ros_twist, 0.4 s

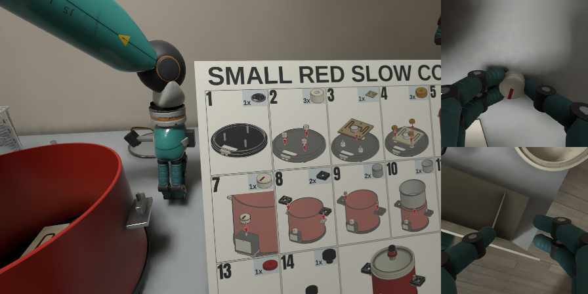R 439 -375 301, 0 0 -100, 39 -92 0, 40, tips 0 -29 145, 12 27 147, -12 28 146. L 490 37 18, -1 0 -100, 99 -17 -1, 18, tips 0 18 144, 12 -18 146, -12 -18 146. Base. Head -8 29. Camera 198 -12 273, 87 -12 -48, -14 -99 0

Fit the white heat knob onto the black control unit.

right_twist: {linear: {x: 0.000, y: 0.000, z: 0.000}, angular: {x: 0.00, y: 0.00, z: 0.00}}
right_gripper: {position: 0.040}
right_thumb: {thumb_x: 0.000, thumb_y: 0.000, thumb_z: 0.000}
right_index: {index_x: 0.000, index_y: 0.000, index_z: 0.000}
right_middle: {middle_x: 0.000, middle_y: 0.000, middle_z: 0.000}
left_twist: {linear: {x: 0.015, y: 0.003, z: 0.028}, angular: {x: 0.00, y: 0.00, z: 0.00}}
left_gripper: {position: 0.003}
left_thumb: {thumb_x: 0.000, thumb_y: 0.000, thumb_z: 0.000}
left_index: {index_x: 0.000, index_y: -0.002, index_z: 0.002}
left_middle: {middle_x: 0.000, middle_y: -0.004, middle_z: 0.000}
cmd_vel: {linear: {x: 0.000, y: 0.000}, angular: {z: 0.000}}
head: {pan: 0.00, tilt: 0.00}
